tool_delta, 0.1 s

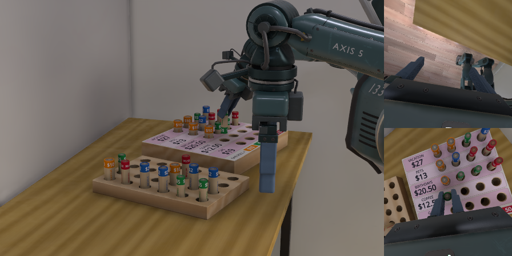R 93 456 1701, -38 88 30, 61 0 79, 17. L 111 318 873, 0 100 0, 13 0 99, 110. Base. Camera 583, 0 28 96, 100 0 0

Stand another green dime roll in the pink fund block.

R498499502500500500483 L500500500 B500500500
